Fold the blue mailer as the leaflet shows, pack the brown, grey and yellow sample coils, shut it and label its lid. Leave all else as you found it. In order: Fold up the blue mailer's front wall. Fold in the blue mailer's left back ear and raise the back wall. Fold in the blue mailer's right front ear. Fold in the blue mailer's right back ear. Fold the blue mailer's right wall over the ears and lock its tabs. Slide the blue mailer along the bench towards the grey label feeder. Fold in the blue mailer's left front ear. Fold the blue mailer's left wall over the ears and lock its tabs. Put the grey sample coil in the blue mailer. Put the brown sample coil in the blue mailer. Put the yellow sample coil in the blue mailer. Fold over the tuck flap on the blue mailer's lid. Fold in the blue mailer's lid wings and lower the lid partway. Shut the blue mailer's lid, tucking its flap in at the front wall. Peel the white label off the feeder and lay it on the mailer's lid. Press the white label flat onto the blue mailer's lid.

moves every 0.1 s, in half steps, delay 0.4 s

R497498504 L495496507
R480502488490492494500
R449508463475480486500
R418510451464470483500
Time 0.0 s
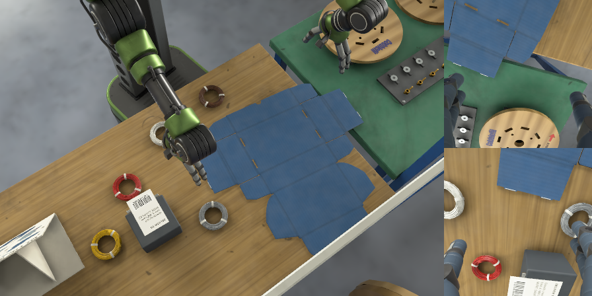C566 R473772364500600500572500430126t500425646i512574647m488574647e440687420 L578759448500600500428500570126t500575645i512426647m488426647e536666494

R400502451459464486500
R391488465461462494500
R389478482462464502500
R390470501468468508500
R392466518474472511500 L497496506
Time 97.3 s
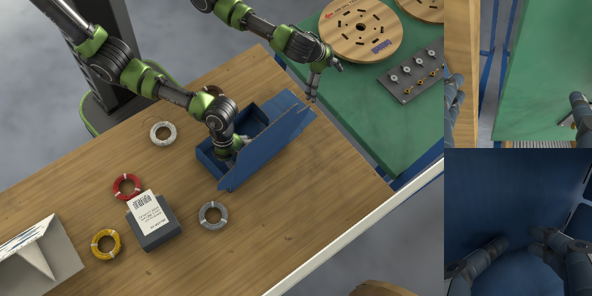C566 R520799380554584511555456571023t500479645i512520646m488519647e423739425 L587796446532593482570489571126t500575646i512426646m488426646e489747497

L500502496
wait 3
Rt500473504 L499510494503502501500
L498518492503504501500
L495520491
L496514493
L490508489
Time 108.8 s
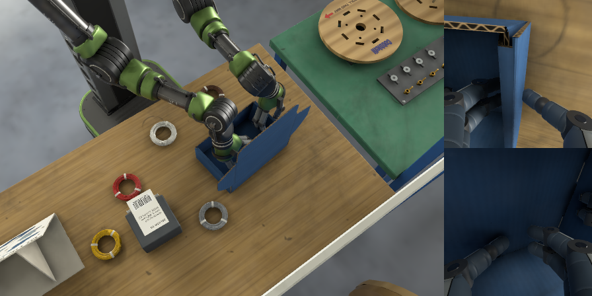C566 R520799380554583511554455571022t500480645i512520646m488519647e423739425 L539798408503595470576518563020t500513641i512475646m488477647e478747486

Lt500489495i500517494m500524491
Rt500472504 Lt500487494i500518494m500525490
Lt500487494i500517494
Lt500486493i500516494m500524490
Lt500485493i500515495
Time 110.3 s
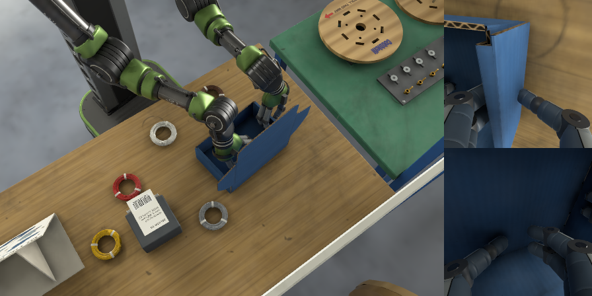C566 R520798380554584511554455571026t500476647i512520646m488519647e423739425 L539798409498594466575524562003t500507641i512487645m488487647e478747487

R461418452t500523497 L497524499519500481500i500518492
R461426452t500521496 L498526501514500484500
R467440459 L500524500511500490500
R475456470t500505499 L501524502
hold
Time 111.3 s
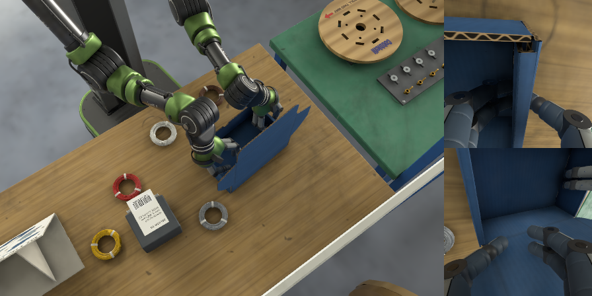C566 R507773365554584512554455571023t500479646i512520646m488519647e419739419 L539798408521597485577493564003t500509641i512488643m488490645e475745482

hold
R504502500
hold
R504502500
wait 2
R456504489490474503500t500493500i500506500m500507500 L504512503t500487494i500510497m500514495
R411508477480448506500t500490500i500509500m500510500 L504502500t500498499i500502499m500503499
R379510468473432509500t500492500 L504490500t500501500i500499500m500499500
R378510465470430511500i500505500 L501476502t500502500i500498500m500498500
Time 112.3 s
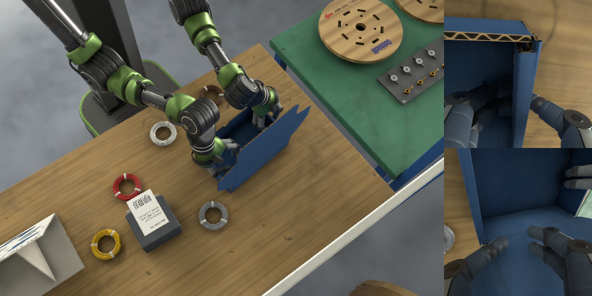C566 R508773365553584512555455571023t500479646i512520646m488519647e419739419 L539798408521597485577493564003t500509641i512488643m488489645e475745482

R396512453465430516500 L499446503500502500500t500503500i500497500m500497500
R425518438460430519500 L496418505t500507501i500493501m500491500
R463524413457428521500 L488404511500504500500t500516502i500486502m500484500
R495530401458434522500 L473408521501510502500t500514503i500488503m500486501
R507522424470454516500 L440432545502524504500t500510502i500492502
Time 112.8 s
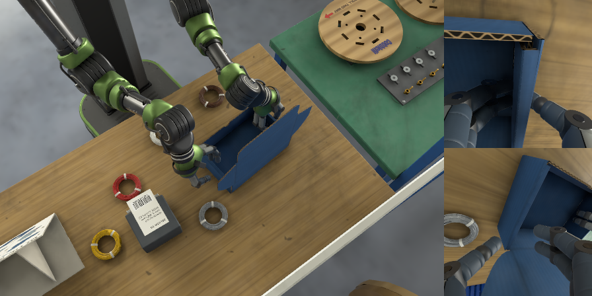C566 R490775360544588517527469591041t500470646i512528647m488528647e408747420 L540797408521597486577493564008t500512642i512486644m488487646e475745481

R506512463484478508500 L407458569503536505500
L386478585505542504500t500502501i500498500m500499500
R497496504 L381486592505544504500t500502501
L382498589503544505500
L385508585504546507500
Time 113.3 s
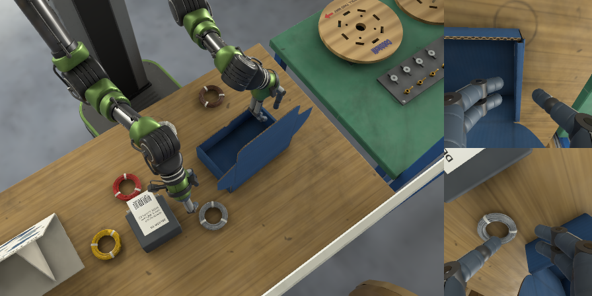C566 R481781341523597507479498598042t500470646i512529647m488529647e406745416 L535778411519597485581493558038t500527645i512473646m488472646e472747484

L386518585504546507500
L386524585505544506500
L386528585504544507500
L393526581504542507500
L426518557503530505500
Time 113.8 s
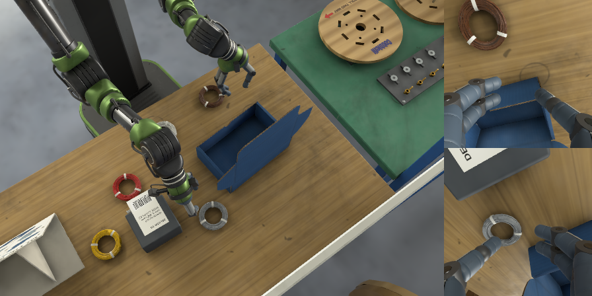C566 R481781340522597505476500597042t500470646i512529647m488529647e406745415 L509775430510598482596495528042t500530646i512471646m488471646e458758508

hold
hold
hold
hold
hold
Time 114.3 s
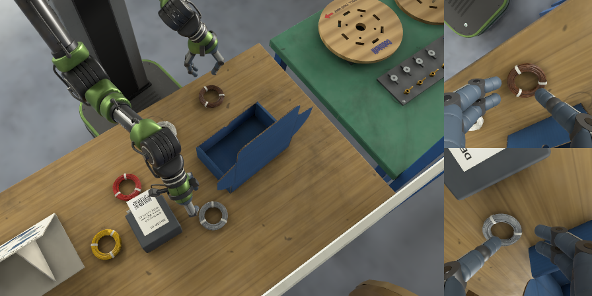C566 R481781340522597505477500597042t500470646i512529647m488529647e406745415 L484781448500599484600499495042t500530646i512471646m488471646e449760536

hold
R497496504 L497498504
R497496504 L496498505
R497496504
hold
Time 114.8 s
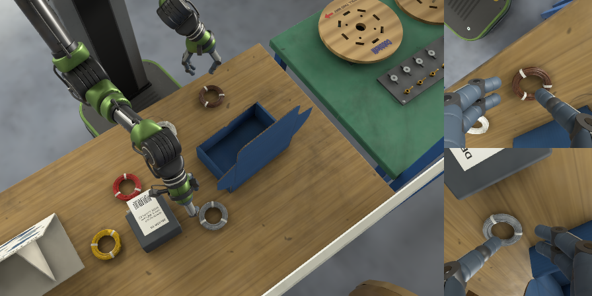C566 R481781340522597505477500597042t500470646i512529647m488529647e406745415 L484781448499599484600500494042t500530646i512471646m488471646e449760536

hold
hold
R516532505t500505500i500495500m500495500 L497530486t500495500i500504500m500505500
R533562507 L497562468
R543580509t500505500i500495500m500495500 L495580460t500494500i500504500
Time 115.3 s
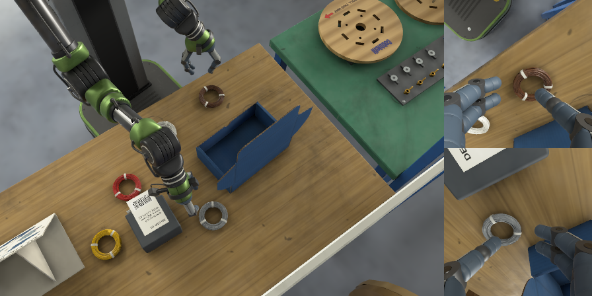C566 R481781340522597505477500597042t500470646i512529647m488529647e406745415 L483781449499599484600500494042t500530646i512471646m488471646e449760536

R542576507t500505500i500495500m500495500 L497576463t500494500i500504500m500505500
R534562509t500505500i500495500m500495500 L496562471t500494500i500504500
R524546508t500505500i500495500m500495500 L497548477t500494500i500504500m500504500
R516530505t500505500i500495500m500495500 L497532486t500494500i500504500m500504500
R511518503t500505500i500495500m500495500 L498520492t500494500i500504500m500504500
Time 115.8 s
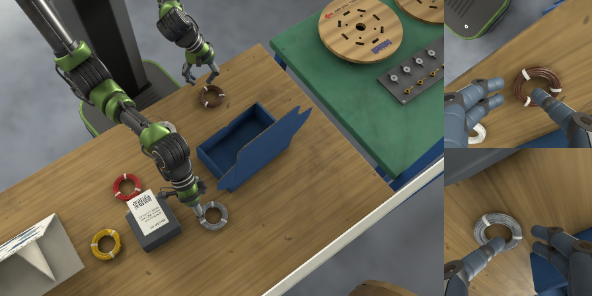C566 R488793341522597506477500597030t500476646i512523647m488524647e409744415 L483793443499599485600500494031t500523646i512476646m488476646e450760534

Rt500501500i500495500m500495500 Lt500500499i500504500m500504500
R501504502t500499500i500495500m500495500 Lt500502499i500504500m500504500
Rt500501500i500499500m500499500 Lt500502500i500504500m500499500
Rt500508497i500497498m500497498 Li500504500
Rt500515494i500493497m500493497 Lt500501500i500504500m500498500
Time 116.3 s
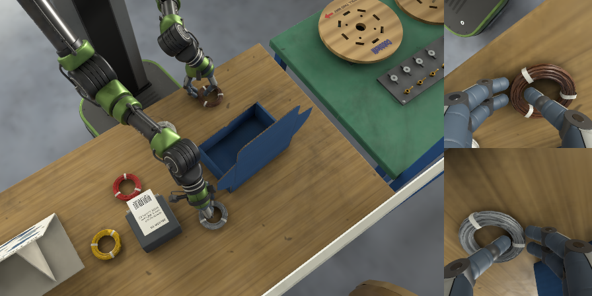C566 R492800342522597505477500597017t500483646i512517647m488517647e411742415 L483801439499599484600500494018t500516646i512481646m488482646e450760533

Rt500518492i500489495m500489495 Li500504500
Rt500515494m500488496 Lt500497499i500501499m500502499
Lt500490497i500505498m500507498
Ri500488496 Lt500485494i500509496m500511496
Lt500485494i500512495m500511496
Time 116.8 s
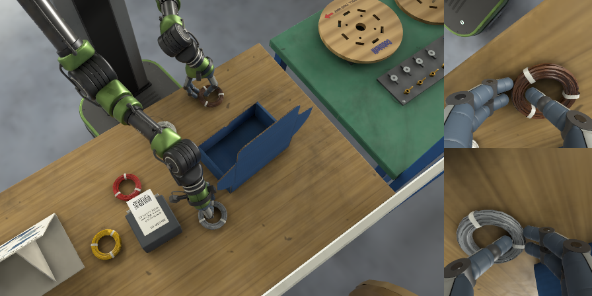C566 R492801342522597505477500597013t500485644i512515646m488515646e412742415 L483801439499599484600500494018t500519645i512486647m488481647e450760533

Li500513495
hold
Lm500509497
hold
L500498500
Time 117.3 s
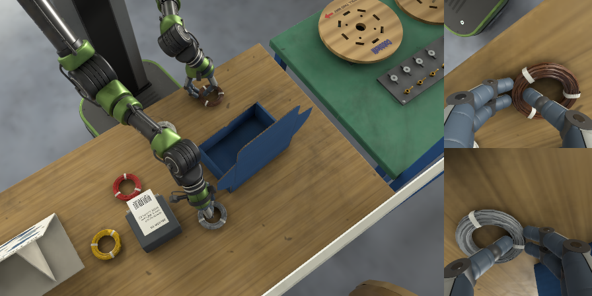C566 R492801342522597505477500597013t500485644i512515646m488515646e411742415 L483801439499599484600500494012t500515644i512486646m488485645e450760533

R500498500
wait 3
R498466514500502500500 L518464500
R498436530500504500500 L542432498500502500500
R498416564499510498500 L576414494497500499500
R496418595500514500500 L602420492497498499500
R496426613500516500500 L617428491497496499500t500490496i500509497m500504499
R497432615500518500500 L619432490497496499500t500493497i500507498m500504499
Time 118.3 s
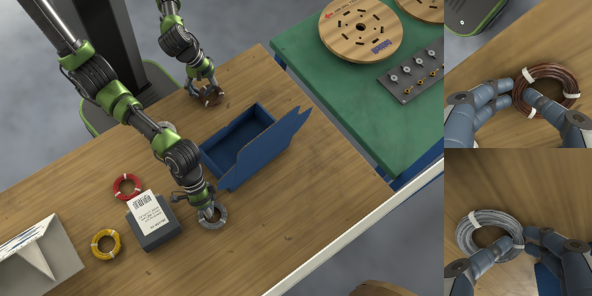C566 R492798343522597505477500597013t500485644i512515646m488515646e411743416 L485798438499599484600500494011t500514644i512486646m488486645e450760530

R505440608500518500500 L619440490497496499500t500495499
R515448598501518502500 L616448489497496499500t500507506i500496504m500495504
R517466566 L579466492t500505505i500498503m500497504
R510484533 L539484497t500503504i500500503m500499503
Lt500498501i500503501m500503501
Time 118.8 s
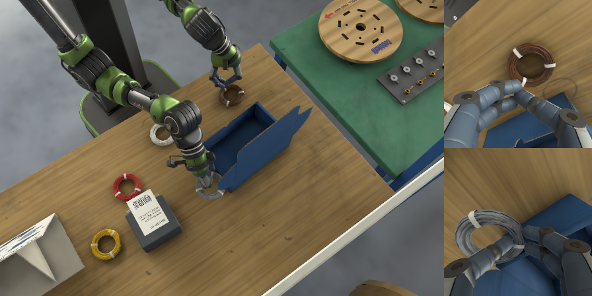C566 R491782362523597502487501599013t500485644i512515646m488515646e407749426 L506782436499598483600500495000t500504640i512496643m488494643e455760519

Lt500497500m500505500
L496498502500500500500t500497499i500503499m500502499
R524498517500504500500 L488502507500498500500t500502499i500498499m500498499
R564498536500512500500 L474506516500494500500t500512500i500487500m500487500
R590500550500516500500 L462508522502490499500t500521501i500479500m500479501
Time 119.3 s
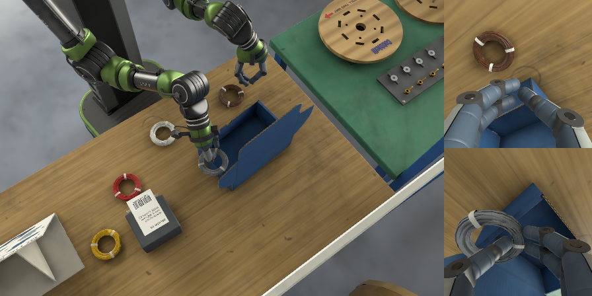C566 R494776375522598501495500600013t500485644i512515646m488515646e409749431 L522775435499598481600500497000t500507646i512495647m488492647e462758511

R591504554500516500500 L455508526502488499500t500521501i500479501m500480501
R572528542499512498500 L455508526502488499500i500486500
R546558528499508498500 L454510524502490499500
R521586514 L454510524503490501500
R505598506 L454508524501490502500
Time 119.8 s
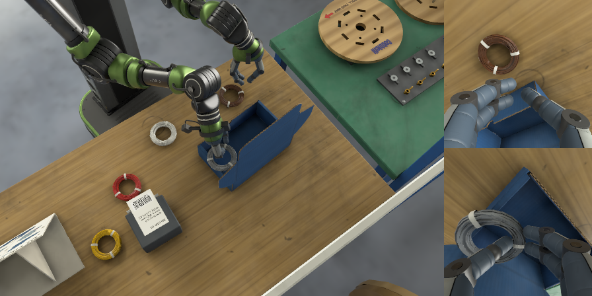C566 R503776380522598500500500600013t500485644i512515646m488515646e415746432 L518776437500598482600500500015t500517646i512485647m488484646e460759513

R498588501 L455510526501488502500i500499500
R496566500 L456508523502490499500
R498536501 L454510524502490499500
R498516501 L456508523502490499500
R498502501t500513495i500487495m500488495 L467506519503492501500
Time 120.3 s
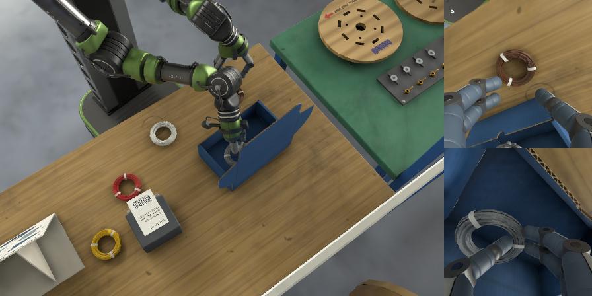C566 R514790386522598499507500600013t500485644i512515646m488515646e421743434 L508779443502599483600500509042t500530646i512472647m488471647e454760520

L481504512
hold
hold
hold
Rt500509497i500492497m500492497 L500530482t500494500i500505500m500506500
